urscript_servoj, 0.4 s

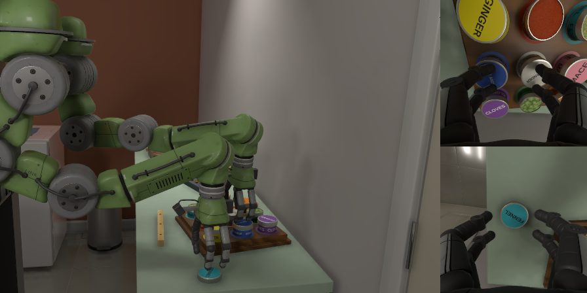R joints -6 -34 84 60 123 143 29, 434 -162 59, 0 0 -100, -18 98 0, 64, tips 18 -40 146, 18 40 147, -18 40 147, -18 -40 146. L joints -20 10 71 21 42 -133 -11, 552 53 80, -1 12 -99, -20 97 12, 60, tips 19 41 147, 18 -35 144, -18 -36 145, -18 40 146. Torso joints 720. Base. Camera 274 -1037 515, 19 96 -21, 98 -19 4
servoj([-0.1042, -0.5864, 1.4676, 1.0451, 2.1552, 2.4966, 0.5091]) # right
rq_move(126) # right
set_thumb([0.018, -0.040, 0.146]) # right
set_index([0.018, 0.040, 0.147]) # right
set_middle([-0.018, 0.040, 0.147]) # right
set_ring([-0.018, -0.040, 0.146]) # right
servoj([-0.3482, 0.1829, 1.2370, 0.3582, 0.7392, -2.3133, -0.1977]) # left
rq_move(134) # left
set_thumb([0.019, 0.041, 0.147]) # left
set_index([0.018, -0.035, 0.144]) # left
set_middle([-0.018, -0.036, 0.145]) # left
set_ring([-0.018, 0.040, 0.146]) # left
set_torso([0.720])
set_base([0.000, 0.000, 0.0000])

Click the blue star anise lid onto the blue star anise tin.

servoj([-0.1038, -0.5777, 1.4702, 1.0342, 2.1520, 2.5008, 0.5055]) # right
servoj([-0.3521, 0.1944, 1.2175, 0.3408, 0.7233, -2.3160, -0.1928]) # left
rq_move(115) # left
set_index([0.018, -0.045, 0.148]) # left
set_middle([-0.018, -0.044, 0.147]) # left
set_ring([-0.018, 0.041, 0.146]) # left
set_torso([0.718])
set_base([0.000, 0.000, 0.0002])
